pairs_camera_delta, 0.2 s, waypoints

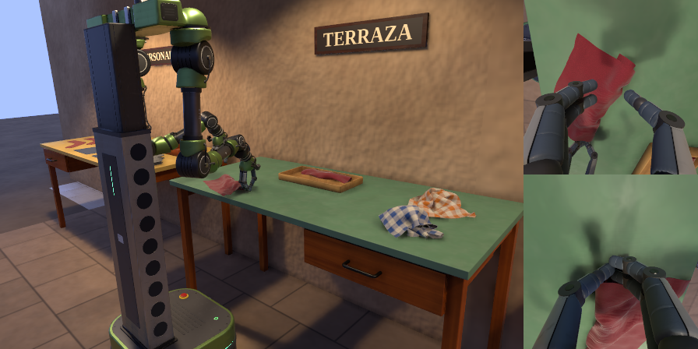R -60 63 1831, 4 96 26, -70 22 -68, 0, tips 0 -3 145, 12 6 146, -12 6 146. L -208 -68 2006, 4 96 27, 64 -23 74, 37, tips 0 28 146, 12 -27 147, -12 -26 146. Base. Camera 1355, -4 -96 -26

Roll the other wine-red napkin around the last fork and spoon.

R: position x=-1 y=-1 z=+1 thumb thumb_x=+0 thumb_y=+3 thumb_z=-1 index index_x=+0 index_y=-2 index_z=+0 middle middle_x=+0 middle_y=-1 middle_z=+0 | L: position x=+0 y=+0 z=+0 grip=+1 thumb thumb_x=+0 thumb_y=+1 thumb_z=+0 index index_x=+0 index_y=+0 index_z=+0 middle middle_x=+0 middle_y=+0 middle_z=+0 | base forward=+0 left=+0 turn_left=+0.0
